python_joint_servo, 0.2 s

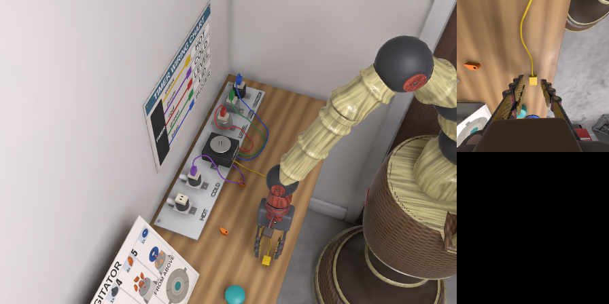R joints -29 26 15 114 37 22 87, 466 312 53, 0 26 -97, -100 3 0, 38. Torso joints 204. Camera 416 908 1385, 15 -55 -82, -96 -27 0
arm.servo_j([-0.504, 0.452, 0.260, 1.982, 0.644, 0.382, 1.512])
arm.gripper.move(0.038)
torso.move(0.204)

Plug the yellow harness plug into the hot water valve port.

arm.servo_j([-0.505, 0.466, 0.279, 1.971, 0.677, 0.365, 1.476])
